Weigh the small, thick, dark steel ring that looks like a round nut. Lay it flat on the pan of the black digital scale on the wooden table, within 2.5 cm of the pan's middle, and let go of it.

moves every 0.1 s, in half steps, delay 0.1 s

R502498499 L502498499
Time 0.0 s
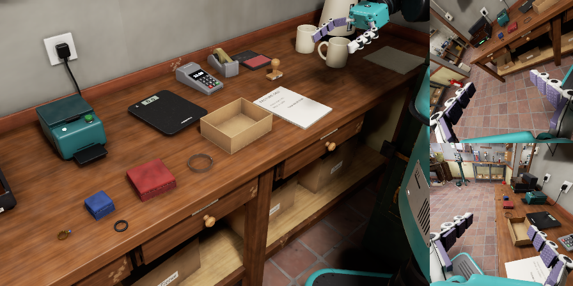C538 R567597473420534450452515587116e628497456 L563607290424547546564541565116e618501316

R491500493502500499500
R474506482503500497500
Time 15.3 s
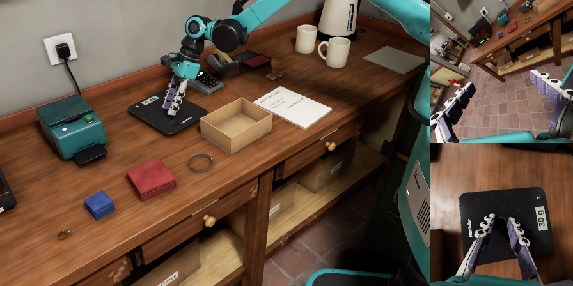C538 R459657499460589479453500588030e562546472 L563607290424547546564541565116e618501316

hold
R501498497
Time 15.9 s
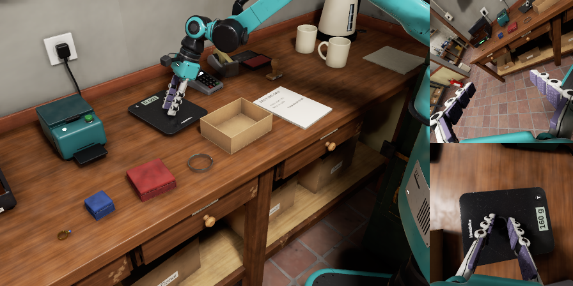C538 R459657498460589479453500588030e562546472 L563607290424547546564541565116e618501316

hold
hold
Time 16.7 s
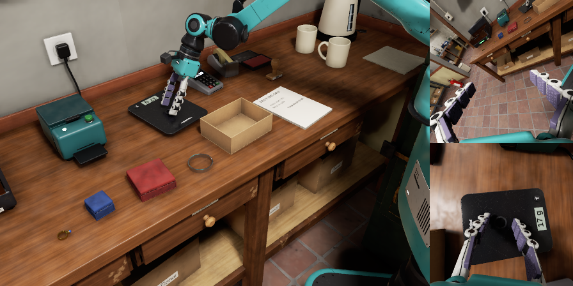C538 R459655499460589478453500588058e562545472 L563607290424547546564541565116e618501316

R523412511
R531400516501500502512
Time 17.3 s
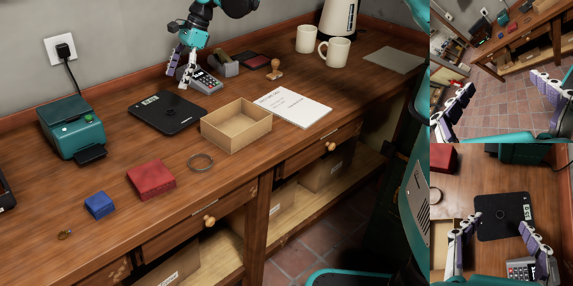C538 R467632503460589479453500588084e573528470 L563607290424547546564541565116e618501315

R515474507
R508486504
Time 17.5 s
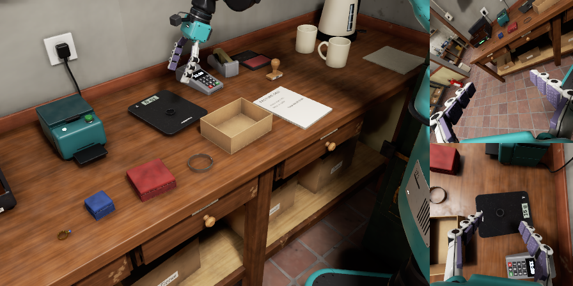C538 R468630503460589479453500588084e574527470 L563607290424547546564541565116e618501315

hold
hold
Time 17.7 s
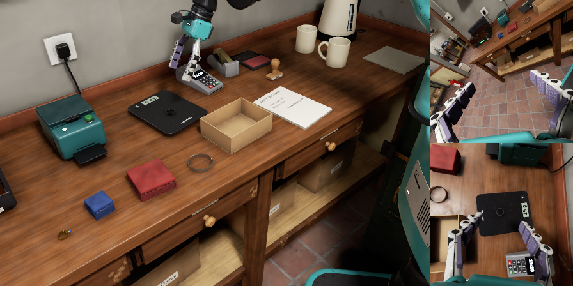C538 R468629504460589479453500588084e575526470 L563607290424547546564541565116e618501316

hold
hold
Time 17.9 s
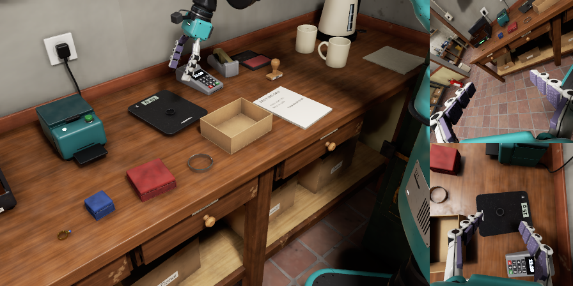C538 R468629504460589479453500588084e575526470 L563607290424547546564541565116e618501316

hold
hold
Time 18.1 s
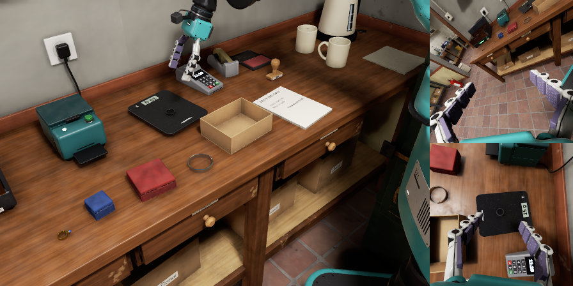C538 R468629504460589479453500588084e575526470 L563607290424547546564541565116e618501316

hold
hold
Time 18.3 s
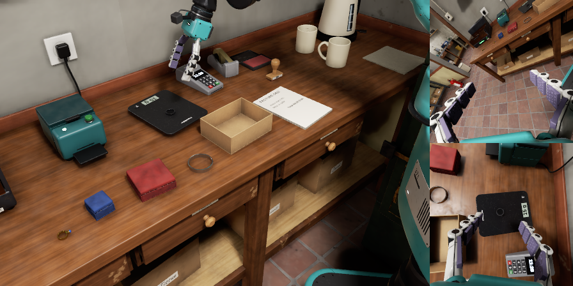C538 R468629504460589479453500588084e575526470 L563607290424547546564541565116e618501316

hold
hold
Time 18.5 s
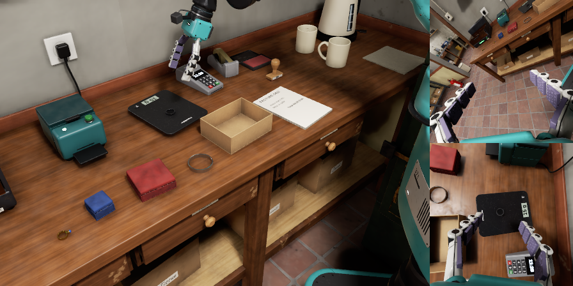C538 R468629504460589479453500588084e575526470 L563607290424547546564541565116e618501316

done
